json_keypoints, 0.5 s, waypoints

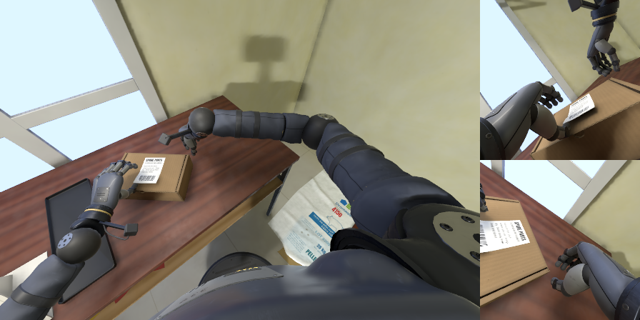R 559 46 918, -3 8 -100, 94 35 0, 24, tips 15 28 124, 21 66 126, 4 67 125, -12 67 122, -28 69 109. L 485 239 928, 70 -18 -69, -67 18 -72, 48, tips 14 -17 123, 21 -79 125, 4 -79 125, -13 -80 122, -28 -82 110. Base. Head -16 54. Camera 120 -21 1406, 56 -16 -81, -28 -96 0
{"right": {"points": [562.1, 36.0, 1037.1, 538.4, 38.4, 917.5, 579.3, 53.7, 917.6], "thumb": [15.0, 27.8, 124.1], "index": [21.0, 66.3, 125.5], "middle": [4.3, 66.7, 125.0], "ring": [-12.5, 67.3, 122.0], "little": [-27.7, 68.5, 109.2]}, "left": {"points": [400.8, 261.3, 1010.8, 461.9, 245.3, 903.3, 507.2, 233.3, 952.1], "thumb": [14.1, -16.7, 122.5], "index": [21.4, -79.3, 125.1], "middle": [4.0, -79.2, 125.1], "ring": [-12.5, -79.5, 121.9], "little": [-27.7, -81.8, 109.6]}, "base": [0.0, 0.0, 0.000], "head": [-0.281, 0.944]}

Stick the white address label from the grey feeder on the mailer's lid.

{"right": {"points": [555.3, 69.5, 1023.1, 531.3, 71.6, 903.5, 572.3, 87.0, 903.6], "thumb": [15.2, 27.5, 124.1], "index": [21.0, 66.6, 125.4], "middle": [4.4, 66.5, 124.9], "little": [-27.6, 68.4, 109.1]}, "left": {"points": [399.9, 260.3, 1006.2, 454.6, 245.8, 892.0, 512.1, 230.5, 953.6], "thumb": [15.9, 1.6, 124.2], "index": [21.4, -79.4, 125.1], "middle": [4.1, -79.3, 125.0], "ring": [-12.5, -79.7, 121.9], "little": [-27.6, -81.3, 109.5]}, "base": [-0.1, 0.0, 0.000]}
